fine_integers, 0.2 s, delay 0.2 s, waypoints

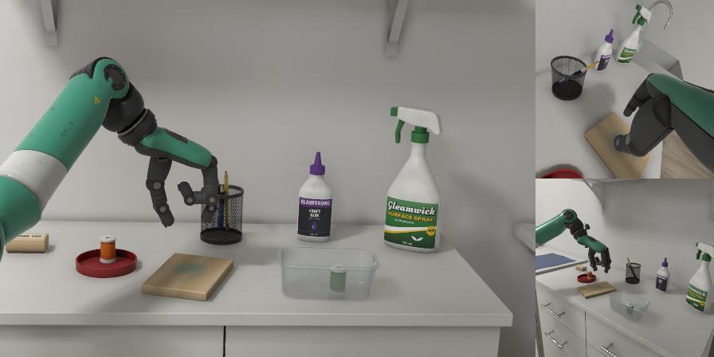R 609 -337 957, 12 -6 -99, 14 -99 7, 26, tips 21 26 153, 22 91 155, 9 55 92. Camera -689 -360 1355, 97 -8 -25, -7 -100 4
60936,-33735,95655,30629,2162,1755,2639,2099,2587,15313,2183,9057,15460,893,5474,9241

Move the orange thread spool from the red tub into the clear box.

63599,-24910,94655,30773,2501,2302,2661,2113,2560,15315,2146,9061,15453,889,5474,9215
